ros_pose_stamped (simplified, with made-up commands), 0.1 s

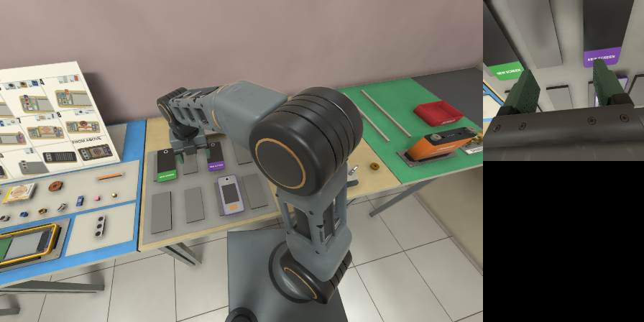R 388 286 73, 0 -1 -100, 18 -98 1, 73. Base. Head -4 54. Camera 12 161 548, 58 -4 -81, -7 -100 0
pose: {position: {x: 0.3877, y: 0.2864, z: 0.0734}, orientation: {x: 0.996, y: 0.092, z: -0.002, w: 0.004}}
gripper: {position: 0.0732}
base: {forward: 0.0000, left: 0.0000, turn_left: 0.000}
head: {pan: -0.072, tilt: 0.950}

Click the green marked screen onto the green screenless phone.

pose: {position: {x: 0.3956, y: 0.3410, z: 0.0613}, orientation: {x: 0.996, y: 0.092, z: -0.001, w: 0.001}}
